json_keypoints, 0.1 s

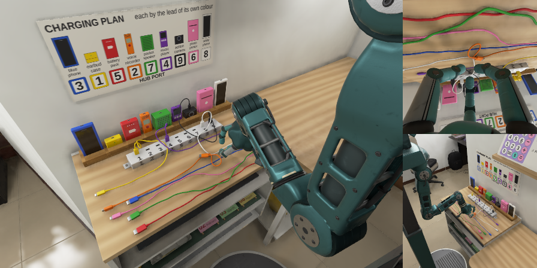R 382 -68 83, 54 12 -83, 41 83 38, 21, tips 0 -19 152, 16 9 153, -16 9 152. Base. Camera 10 283 592, 61 -42 -67, -55 -83 1
{"arm": {"points": [317.1, -82.3, 182.8, 373.4, -85.1, 75.0, 390.3, -51.3, 90.7], "thumb": [0.0, -18.8, 152.4], "index": [16.1, 9.3, 152.7], "middle": [-16.4, 9.4, 152.2]}, "base": [0.0, 0.0, 0.000]}

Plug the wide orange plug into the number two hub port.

{"arm": {"points": [312.9, -85.5, 179.1, 372.5, -83.5, 72.9, 393.7, -54.2, 93.5], "thumb": [0.0, -19.2, 152.4], "index": [16.7, 9.5, 152.8], "middle": [-17.0, 9.7, 152.2]}}
